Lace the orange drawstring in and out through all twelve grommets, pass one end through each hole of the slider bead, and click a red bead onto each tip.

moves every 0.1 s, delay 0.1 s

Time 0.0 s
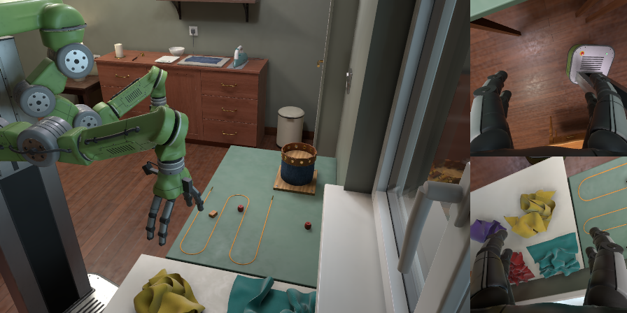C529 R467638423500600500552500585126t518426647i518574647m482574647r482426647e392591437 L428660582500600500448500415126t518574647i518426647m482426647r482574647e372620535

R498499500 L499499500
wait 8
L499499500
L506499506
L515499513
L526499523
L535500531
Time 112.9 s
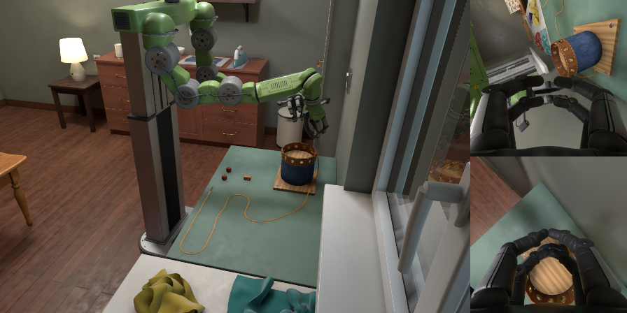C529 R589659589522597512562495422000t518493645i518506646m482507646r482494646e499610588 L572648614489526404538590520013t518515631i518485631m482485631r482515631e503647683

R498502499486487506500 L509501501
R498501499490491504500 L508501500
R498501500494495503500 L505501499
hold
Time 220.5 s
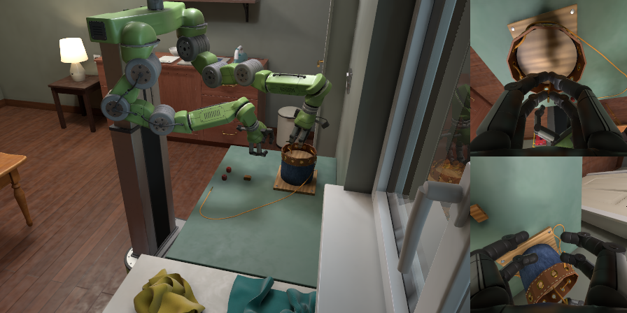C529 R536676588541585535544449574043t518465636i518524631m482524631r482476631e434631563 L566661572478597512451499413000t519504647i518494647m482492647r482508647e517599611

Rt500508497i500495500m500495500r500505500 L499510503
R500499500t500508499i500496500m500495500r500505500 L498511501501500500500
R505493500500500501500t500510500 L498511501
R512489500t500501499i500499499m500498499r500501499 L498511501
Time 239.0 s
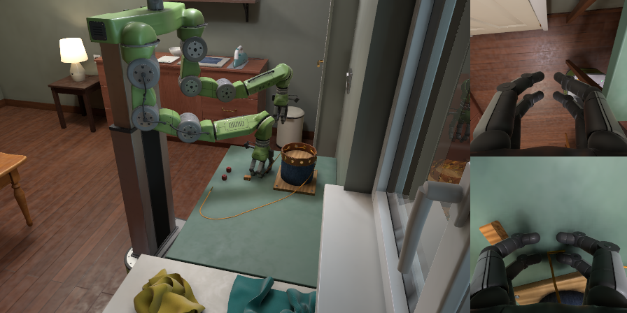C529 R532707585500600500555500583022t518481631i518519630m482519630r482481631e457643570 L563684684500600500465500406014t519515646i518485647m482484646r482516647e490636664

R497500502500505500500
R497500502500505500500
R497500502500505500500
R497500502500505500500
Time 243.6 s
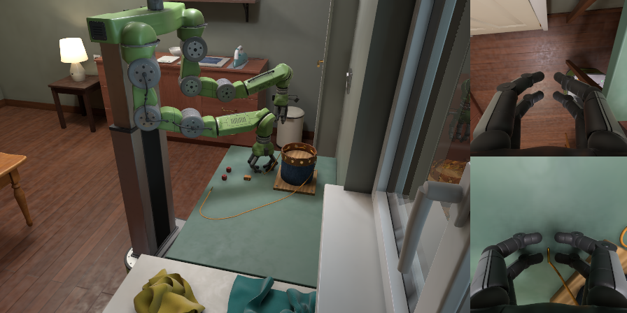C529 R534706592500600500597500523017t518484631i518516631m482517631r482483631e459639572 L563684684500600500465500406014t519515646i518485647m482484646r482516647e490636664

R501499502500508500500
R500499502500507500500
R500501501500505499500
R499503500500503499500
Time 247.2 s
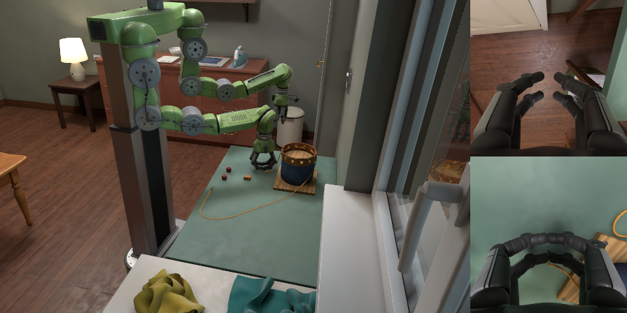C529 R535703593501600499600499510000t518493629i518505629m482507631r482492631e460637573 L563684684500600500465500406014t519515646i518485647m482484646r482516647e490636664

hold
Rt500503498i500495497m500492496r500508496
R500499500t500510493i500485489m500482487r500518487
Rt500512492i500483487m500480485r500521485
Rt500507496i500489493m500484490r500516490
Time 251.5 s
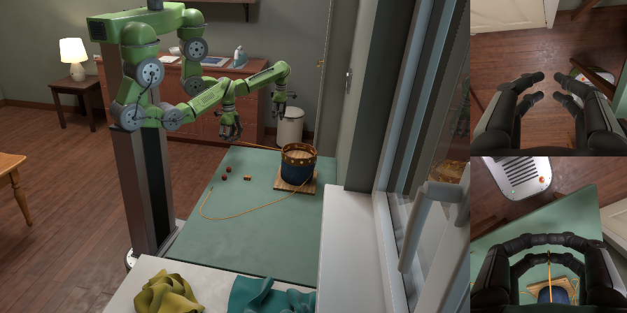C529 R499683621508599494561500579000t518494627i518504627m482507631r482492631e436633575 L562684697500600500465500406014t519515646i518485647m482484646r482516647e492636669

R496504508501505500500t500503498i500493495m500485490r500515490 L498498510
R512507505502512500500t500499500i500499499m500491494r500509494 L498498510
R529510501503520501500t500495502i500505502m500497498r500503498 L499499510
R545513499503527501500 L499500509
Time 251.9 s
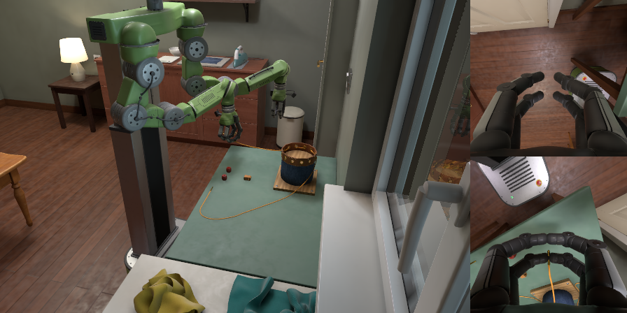C529 R500686624507600494570499571000t518492627i518504627m482507631r482492631e437633577 L562683701500600500465500406014t519515646i518485647m482484646r482516647e493635671

R555516498504532500500t500498501i500503501m500495497r500505497 L499499509
R560517498504535500500t500508496i500489493m500485490r500515490 L499499509
R561517497504536500500t500515490i500479484m500476481r500524481 L498499509
R559517497503535500500t500516489i500477483m500473477r500527477 L498499507
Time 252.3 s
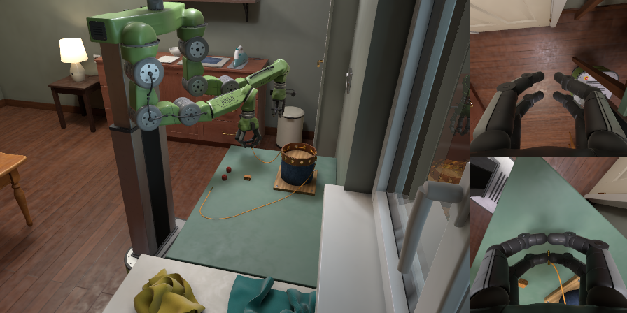C529 R523693624502600497594499533000t518492627i518504626m482507630r482492631e453631584 L562684705500600500465500406014t519515646i518485647m482484646r482516647e493635672

R558517498503535499500t500512492i500482487m500475480r500525480 L498498506
R552514498502531499500t500507496i500487492m500480486r500520486 L498498505
R544511497502526499500t500503498i500493495m500485490r500515490 L498499504
R529510498502518499500t500499501i500499499m500491495r500509495 L499499504
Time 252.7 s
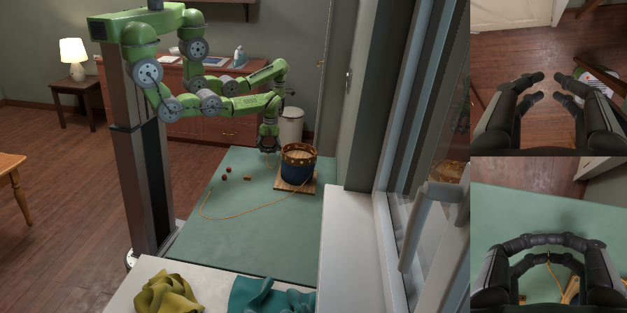C529 R543699624499600498600500492000t518493627i518504627m482507630r482492631e475625590 L562683707500600500465500406014t519515646i518485647m482484646r482516647e494635674

R516511498502510499500t500495502i500505502m500497498r500504498 L498499504
R506512499501504498500t500496502 L498499504
R501512499i500502501m500495497r500505497 L498499503
R499508499t500508495i500489493m500485490r500515490 L498498502
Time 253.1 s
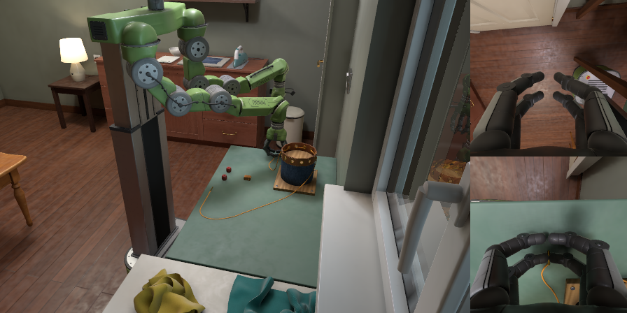C529 R552705624499600500597501475003t518489629i518508628m482507631r482492631e484621592 L562684710500600500465500406014t519515646i518485647m482484646r482516647e494635674

Rt500516489i500479484m500476481r500524481
R499500499t500517489i500478483m500473477r500527477 L499499500
Rt500512493i500482487m500475480r500525480
R498499499500500500500t500507496i500487492m500480486r500520486
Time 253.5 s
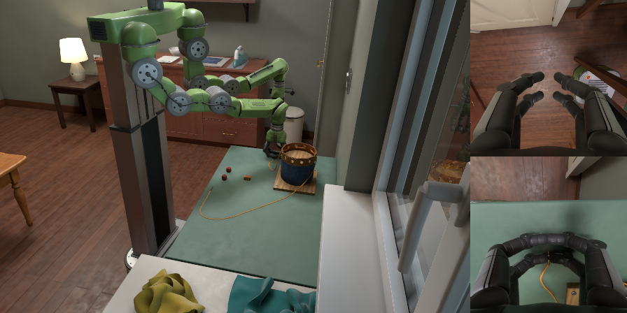C529 R552707624500600500597500475000t518494627i518505627m482507630r482492631e484622592 L562684710500600500465500406014t519515646i518485647m482484646r482516647e494635675

Rt500503498i500492495m500485490r500515490
Rt500501499i500495497m500488492r500513492
Rt500496500i500502499m500494495r500506495
Rt500490502i500512502m500504498r500497498
Rt500487503i500517504m500509500r500492500
Rt500491503i500514504m500510501r500490501
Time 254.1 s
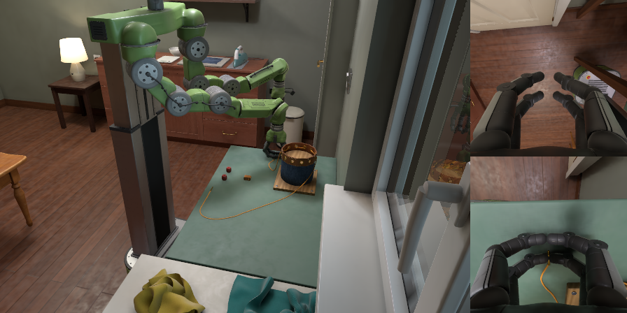C529 R552707623500600500597500475002t518489628i518507627m482508629r482492630e484622592 L562684710500600500465500406014t519515646i518485647m482484646r482516647e494635675

Ri500507502r500493501
Rt500500501i500501501m500503501
Rt500501500i500499500
Rt500502500i500498500
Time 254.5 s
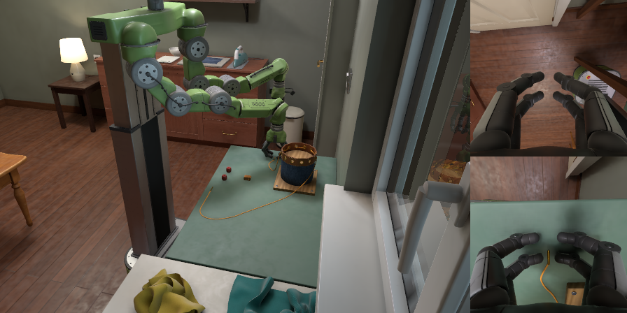C529 R552707623500600500597500475024t518480631i518520631m482517631r482483630e484622592 L562684710500600500465500406014t519515646i518485647m482484646r482516647e494635675

hold
hold
R499489500t500501500i500499500
R498479499
R494468497i500499500
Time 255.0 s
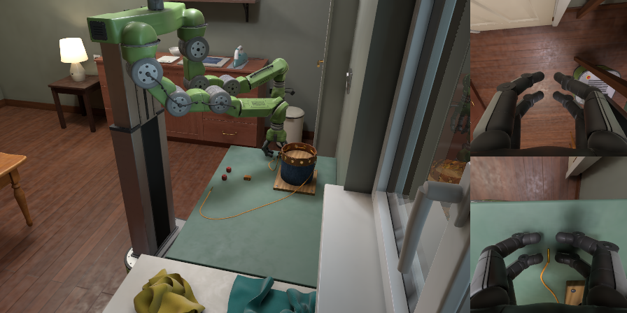C529 R552704624500600500597500475020t518482631i518518631m482517631r482483630e484622592 L562684710500600500465500406014t519515646i518485647m482484646r482516647e494635675

R487466493500501500500t500501500i500499500
R473470485500503500500
R458479476500504501500
R447484470499505501500
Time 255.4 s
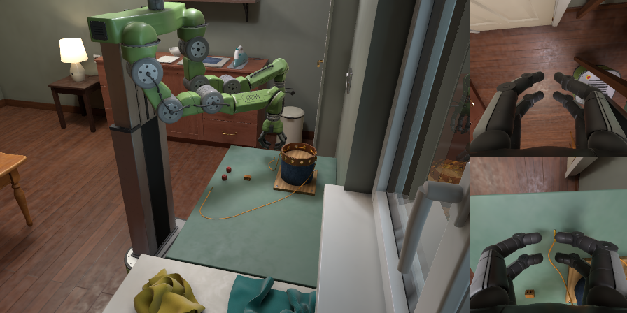C529 R545692620501600501596499473018t518483631i518517630m482517631r482483630e476620588 L562684710500600500465500406014t519515646i518485647m482484646r482516647e494635675

R444484469499506501500
R442484468499506502500
R443484468500505502500
R444485468500505502500
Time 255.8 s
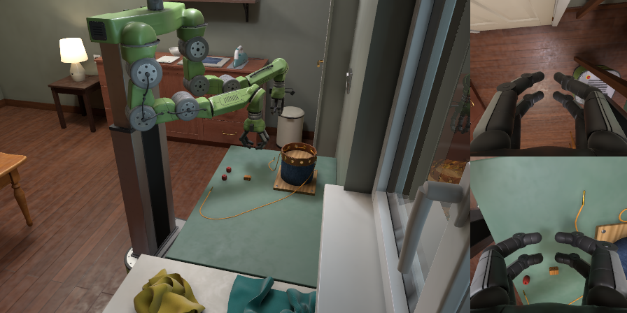C529 R523685607502600500594498465018t518483631i518517630m482517631r482483630e454623577 L562684710500600500465500406014t519515646i518485647m482484646r482516647e494635675

R443485468499506502500
R446486470499506502500
R452487473499505502500
R462490478
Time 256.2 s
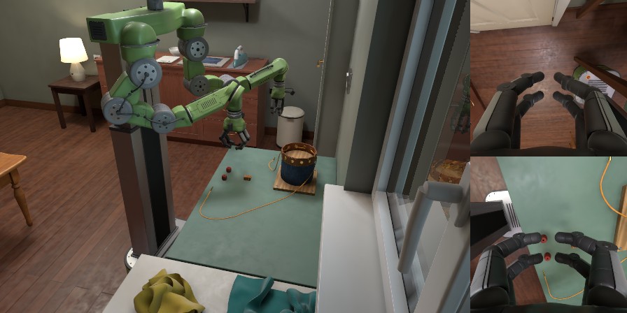C529 R501679595502600501591498458018t518483631i518517630m482517631r482483630e432632567 L562684710500600500465500406014t519515646i518485647m482484646r482516647e494635675

R472493484499503502500
R484497491
R493499496
hold
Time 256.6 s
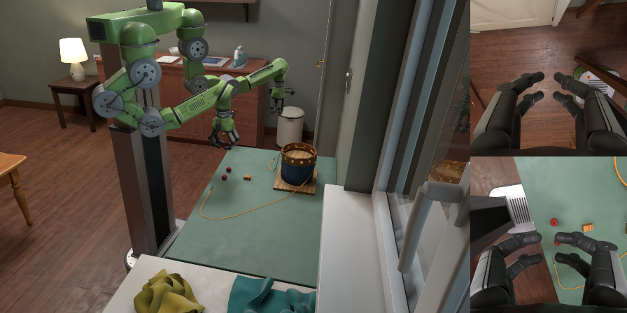C529 R492676590501600500589499455018t518483631i518517630m482517631r482483630e422633563 L562684710500600500465500406014t519515646i518485647m482484646r482516647e495635675

hold
hold
hold
B500498501
B501490505
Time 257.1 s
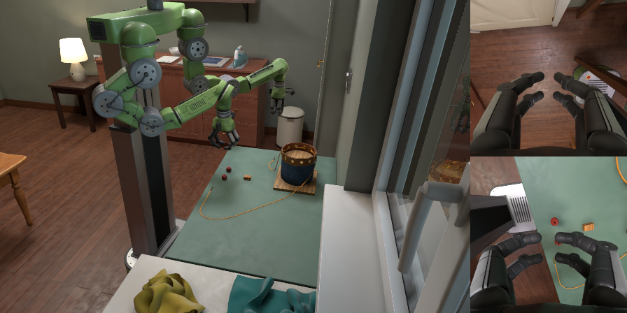C529 R491676589500600500589500455018t518483631i518517630m482517631r482483630e422633563 L562684710500600500465500406014t519515646i518485647m482484646r482516647e494635675

B503477512
R498500497 B505463519
B507451525
B508442530
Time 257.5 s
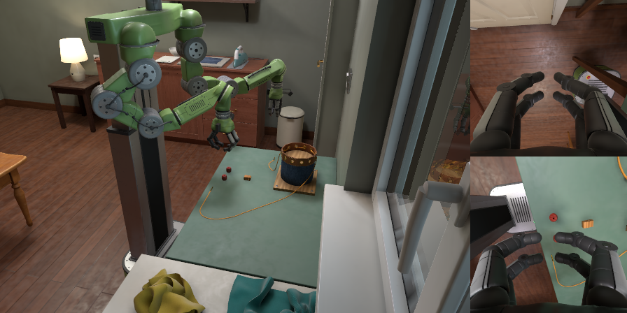C529 R491676585500600499591500458018t518483631i518517630m482517631r482483630e421633555 L557684707500600500468499405014t519515646i518485647m482484646r482516647e491635669

B509436533
B509435534
B510436534
B509440532
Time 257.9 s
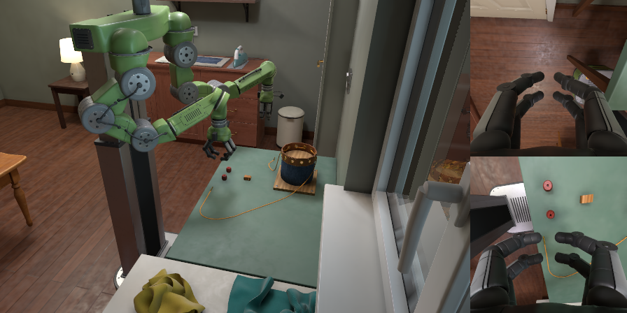C529 R488676567500600500594500465018t518483631i518517630m482517631r482483630e422633530 L545683694500600500475500403014t519515646i518485647m482484646r482516647e481635650

B508447528
B506458522
B504470516
B502484509
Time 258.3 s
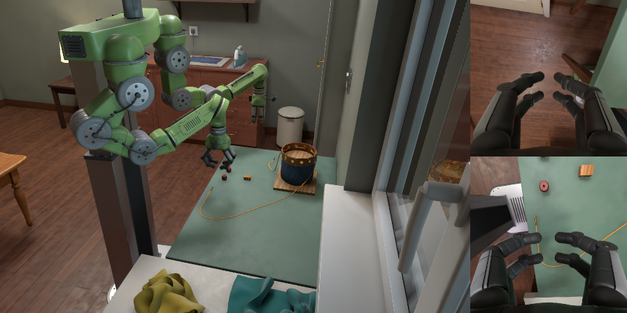C529 R487676548500600500597500474018t518483631i518517630m482517631r482483630e425633509 L532683681500600500485500401014t519515646i518485647m482484646r482516647e473635634

hold
hold
hold
hold
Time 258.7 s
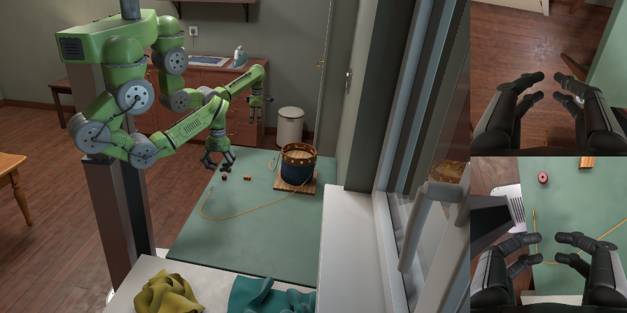C529 R487676546500600500597500476018t518483631i518517630m482517631r482483630e425633505 L530684679500600500486500401014t519515646i518485647m482484646r482516647e472635630

hold
R498501496
R494508498
R489517499
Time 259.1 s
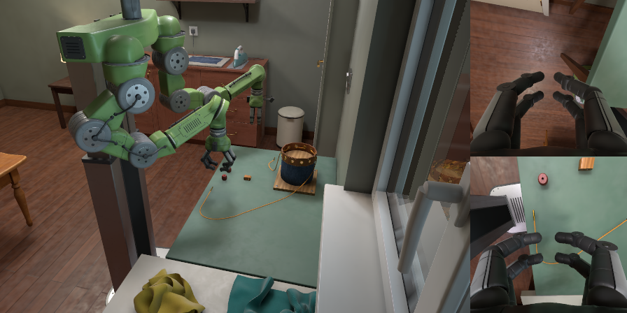C529 R487676546500600500597500476018t518483631i518517630m482517631r482483630e425633505 L530683679500600500486500401014t519515646i518485647m482484646r482516647e472635630

R482529499
R478536498
R479537497
R483533497501501500500
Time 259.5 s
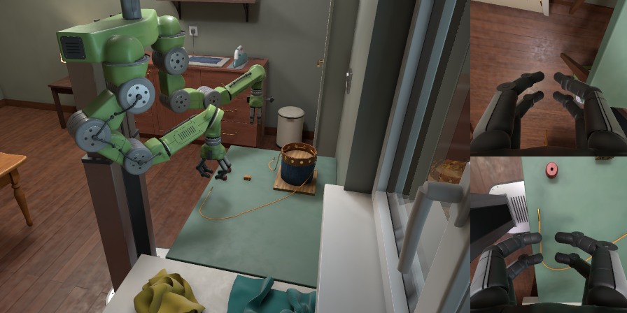C529 R481687546500600500597500476018t518483631i518517630m482517631r482483630e420638501 L530684679500600500486500401014t519515646i518485647m482484646r482516647e472635630

R490527498
R495521499
R499512500
Re500521500
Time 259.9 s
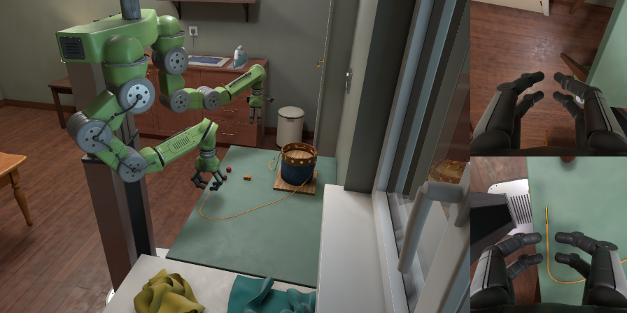C529 R477699545500600500597500475018t518483631i518517630m482517631r482483630e416642498 L530684679500600500486500401014t519515646i518485647m482484646r482516647e472635630

R499500499
hold
hold
R499500499
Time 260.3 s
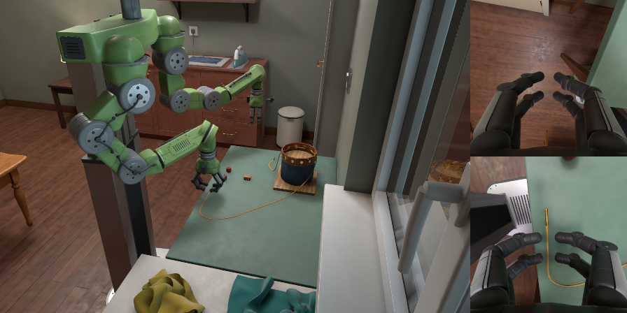C529 R477700545500600500597500475018t518483631i518517630m482517631r482483630e416644498 L530684679500600500486500401014t519515646i518485647m482484646r482516647e472635630

hold
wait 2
R499506503500501500500
R498513506500502500500
R498515506500502500500
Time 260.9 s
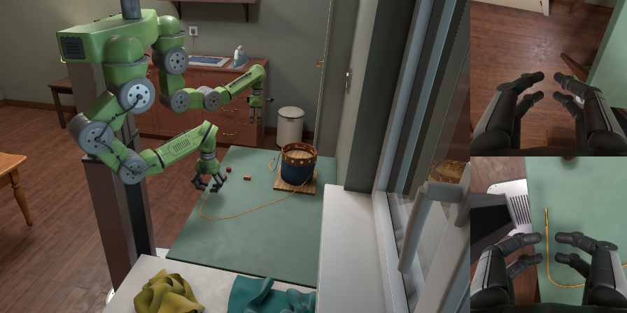C529 R477701546500600500597500474018t518483631i518517630m482517631r482483630e417644498 L530684679500600500486500401014t519515646i518485647m482484646r482516647e472635630

R499512503
R499509501500501500500
R498508500
Re499516499
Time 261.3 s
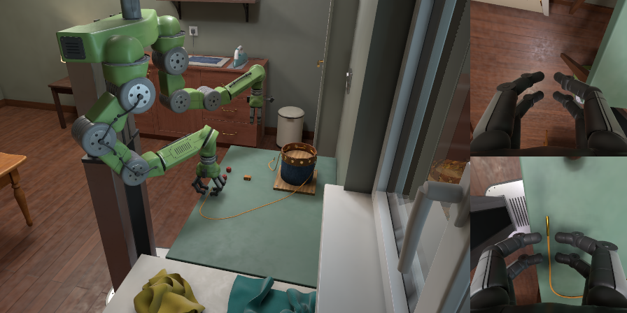C529 R477706548500600500596500473018t518483631i518517630m482517631r482483630e418646499 L530684679500600500486500401014t519515646i518485647m482484646r482516647e472635630

R499501499
Re499512499
hold
hold
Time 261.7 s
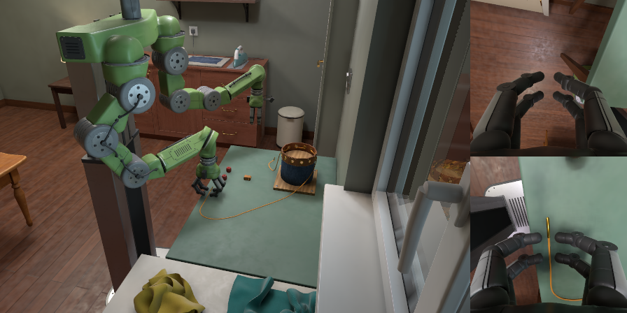C529 R477707548500600500596500472017t518483630i518517630m482517630r482483630e418649499 L530684679500600500486500401014t519515646i518485647m482484646r482516647e472635630

Rt500502500i500498500m500497500r500502500
Rt500504500i500495500m500495500r500504500
Rt500504500r500504500
Rt500504500i500495500m500495500r500504500
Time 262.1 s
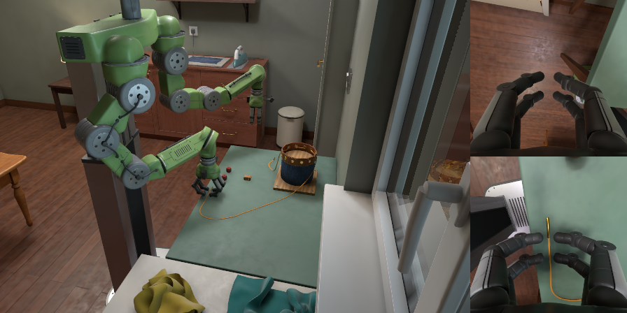C529 R477707548500600500596500472012t518486630i518514630m482514630r482485630e418649499 L530684679500600500486500401014t519515646i518485647m482484646r482516647e472635630

Rt500503500i500495500m500495500r500504500
Rt500503500r500504500
Rt500503500i500496500m500496500r500504500
Rt500503500i500496500m500496500r500504500
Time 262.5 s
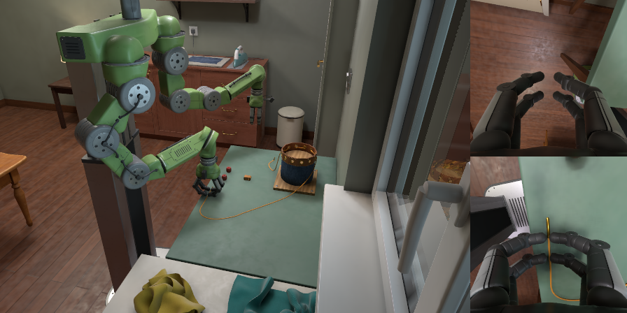C529 R477707548500600500596500472004t518490630i518509630m482509630r482489630e418649499 L530684679500600500486500401014t519515646i518485647m482484646r482516647e472635630

Rt500504501i500496501m500496501r500504501
Rt500499500i500501500m500496500r500504500
Ri500501500m500495500r500505500
Rm500494499r500506499
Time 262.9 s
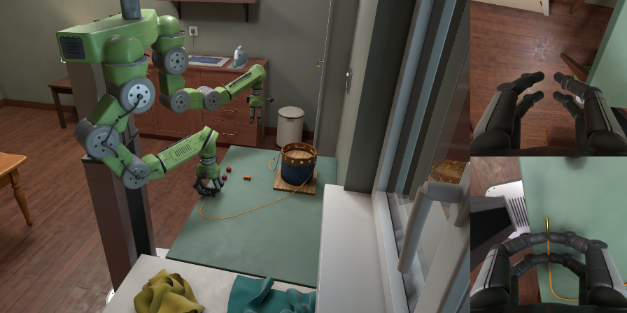C529 R477707548500600500596500472000t518491631i518508631m482506631r482492631e418649499 L530684679500600500486500401014t519515646i518485647m482484646r482516647e472635630

Rt500501500i500499500m500498499r500502499
Rt500503499i500496498m500496497r500505497
Rt500504498i500494497m500494495r500507495
hold
hold
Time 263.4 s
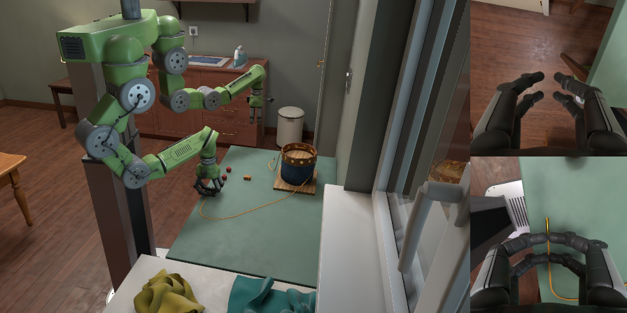C529 R477707548500600500596500472000t518492630i518507630m482506631r482493631e418649499 L530684679500600500486500401014t519515646i518485647m482484646r482516647e472635630

hold
R499498499t500505498i500492496m500491495r500509495
R499495499t500505497i500491495m500490494r500510494
R499492499t500506497m500489494
R499491499t500506496i500490494m500488493r500512493
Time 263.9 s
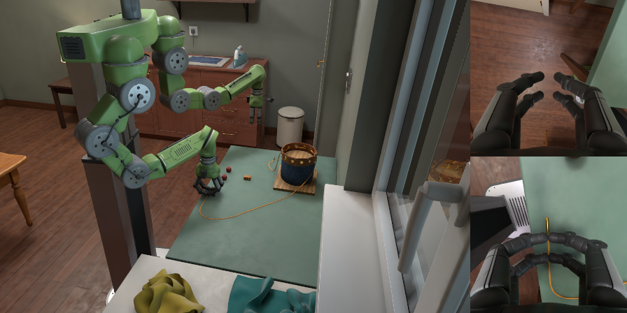C529 R477706548500600500596500472000t518492630i518507631m482506631r482493631e418649499 L530684679500600500486500401014t519515646i518485647m482484646r482516647e472635630

R499490499t500507495i500489493m500487492
R499489499
R499487500
R499486499
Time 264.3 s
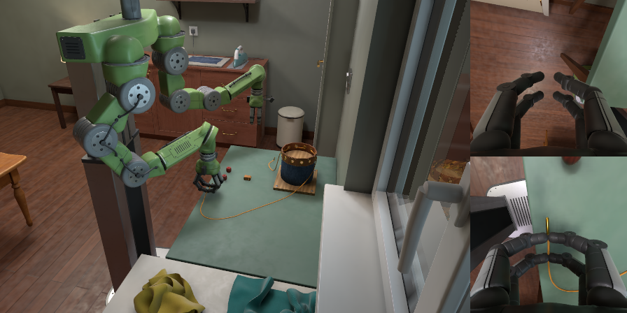C529 R477702548500600500596500472000t518492630i518507631m482506631r482493631e418647499 L530684679500600500486500401014t519515646i518485647m482484646r482516647e472635630

R499490500
R499496499
hold
hold
R499490499
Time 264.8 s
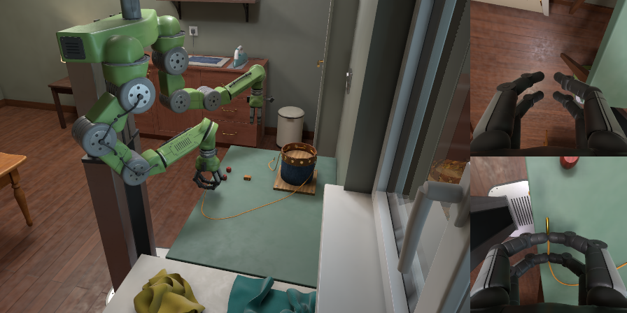C529 R477698548500600500596500472000t518492630i518507631m482506631r482493631e418646499 L530684679500600500486500401014t519515646i518485647m482484646r482516647e472635630

R499479499e501496501
R499466499
R502459499501499499500
R520462496503492498500 L498498499
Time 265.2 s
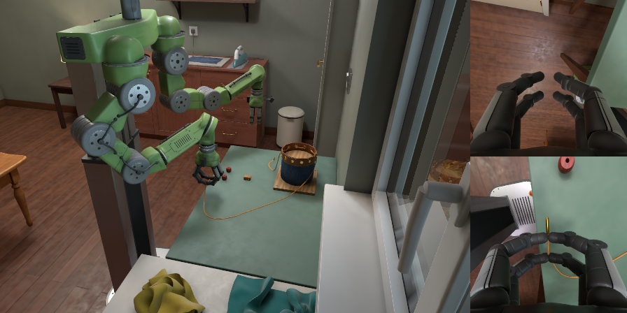C529 R477691548500600500596500472000t518492630i518507631m482506631r482493631e418644499 L530684679500600500486500401014t519515646i518485647m482484646r482516647e472635630

R539473493505485496500
R552482491506480494500 L499499499
R557487491507479492500
R559490490507478491500
